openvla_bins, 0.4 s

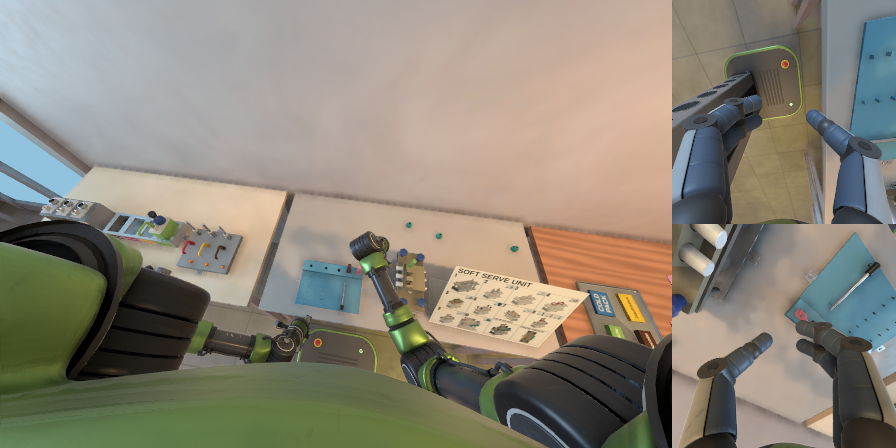R 146 145 901, -1 50 86, -81 50 -30, 26, tips 0 -22 145, 12 21 146, -12 21 147. L -126 419 849, 0 51 86, 41 -78 46, 48, tips 0 34 146, 12 -32 147, -12 -32 146. Base. Camera 1022, 0 -51 -86

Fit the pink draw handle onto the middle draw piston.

114 138 145 128 129 128 52 128 128 128 128 128 128 128 128 128 128 128 128 128 128 128 99 128 128 128 128 128 128 128 128 128 128 128 128
